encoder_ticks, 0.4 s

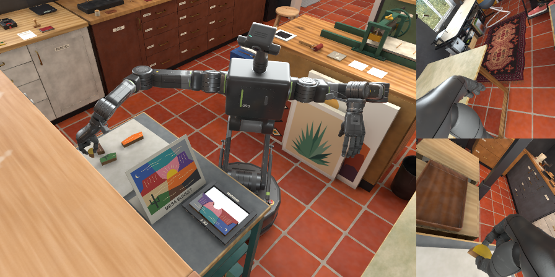R joints 122 87 -110 79 60 -72 55, 438 -698 940, 1 0 -100, 50 -87 1, 7, tips 15 31 124, 15 63 125, 7 45 63, -10 43 56, -22 41 51. L joints 104 97 -63 135 91 -87 39, 329 362 1042, 0 0 -100, -100 0 0, 96, tips 15 12 123, 21 -106 124, 4 -106 125, -13 -107 122, -28 -104 102. Torso joints 223. Base. Camera 1310 -62 1913, -73 -10 -68, -15 99 1
3433,3038,791,2942,2736,1229,2676,7,15,31,124,15,63,125,7,45,63,-10,43,56,-22,41,51,3233,3156,1332,3586,3087,1063,2487,96,15,12,123,21,-106,124,4,-106,125,-13,-107,122,-28,-104,102,223,0,0,2048

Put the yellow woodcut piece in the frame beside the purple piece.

3486,2940,812,3074,2732,1010,2888,0,16,46,119,17,49,120,7,45,63,-10,43,56,-21,41,51,3290,3154,1273,3587,3080,1060,2487,96,15,12,123,21,-106,124,4,-106,125,-13,-107,122,-28,-104,102,225,0,0,2048
